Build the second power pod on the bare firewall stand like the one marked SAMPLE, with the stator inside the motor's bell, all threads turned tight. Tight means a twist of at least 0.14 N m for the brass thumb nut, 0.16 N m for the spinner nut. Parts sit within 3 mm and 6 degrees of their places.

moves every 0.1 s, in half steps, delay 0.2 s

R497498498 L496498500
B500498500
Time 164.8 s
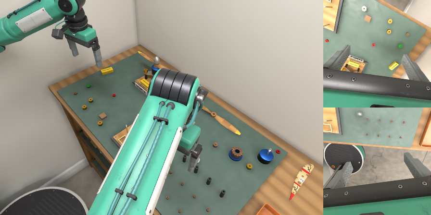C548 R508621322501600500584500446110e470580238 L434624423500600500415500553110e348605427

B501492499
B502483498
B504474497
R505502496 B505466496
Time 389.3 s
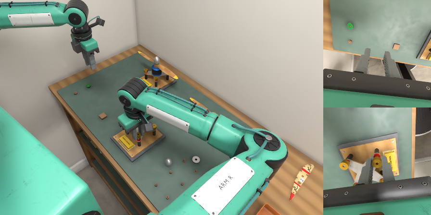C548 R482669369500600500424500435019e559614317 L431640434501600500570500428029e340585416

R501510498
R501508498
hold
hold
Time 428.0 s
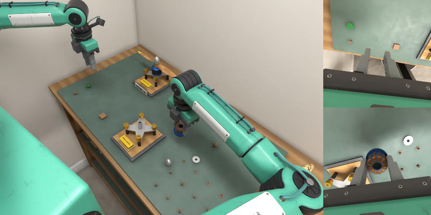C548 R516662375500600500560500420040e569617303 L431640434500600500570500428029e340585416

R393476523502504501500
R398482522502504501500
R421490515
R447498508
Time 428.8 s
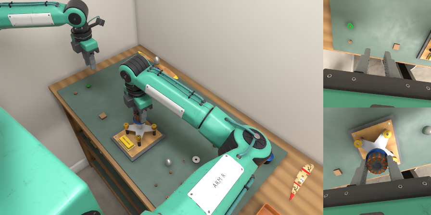C548 R483658383500600500557500418040e553617323 L431640434501600500570500428029e340585416

R499500497
R500508496
R502516496
R502520496
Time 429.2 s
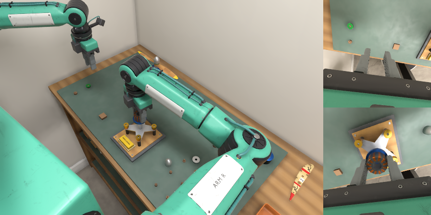C548 R483658383500600500557500418040e553618323 L431640434501600500570500428029e340585416

R501518498500502500500
R501514498
R499512497e500500500
hold
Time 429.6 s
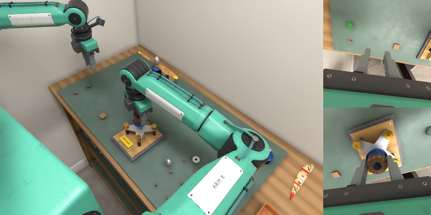C548 R484662383500600500556500417040e553620322 L431640434501600500570500428029e340585416

hold
hold
R502508496
R501520498
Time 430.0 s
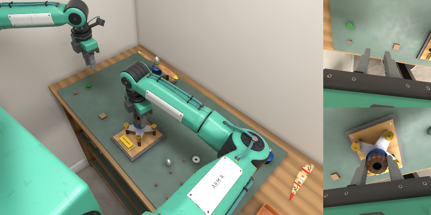C548 R483664383500600500556500417040e553620322 L431640434501600500570500428029e340585416

R501526498
R501524498
R501518498
R501512498500500500510
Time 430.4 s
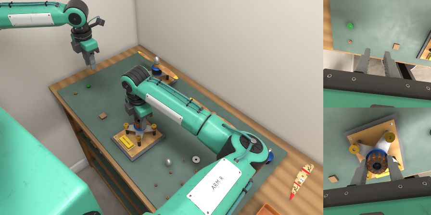C548 R483669383500600500556500417040e552622322 L431640434501600500570500428029e340585416

hold
hold
hold
R500498496
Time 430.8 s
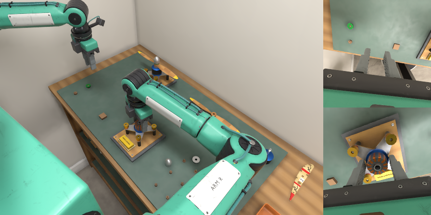C548 R484671383500600500556500417050e552623321 L431640434501600500570500428029e340585416

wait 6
R500500496
hold
hold
hold
R501474498
R502448496
